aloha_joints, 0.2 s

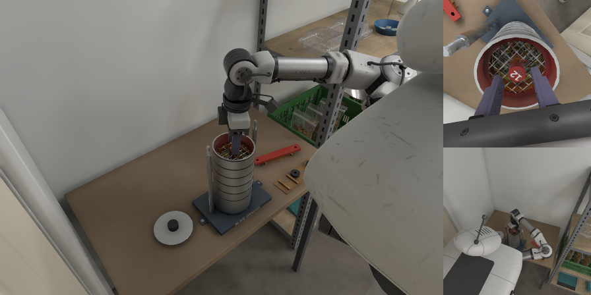R joints 71 104 -69 129 -65 93 3, 585 -4 250, 2 5 -100, -86 52 1, 40. Torso joints 677. Base. Camera 116 394 809, 58 -44 -68, -62 -79 -2
[1.231, 1.819, -1.211, 2.246, -1.142, 1.630, 0.057, 0.37, 0.677, 0.000, 0.000, 0.000]

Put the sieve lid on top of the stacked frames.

[1.203, 1.852, -1.181, 2.178, -1.106, 1.667, 0.036, 0.37, 0.677, 0.000, 0.000, 0.000]
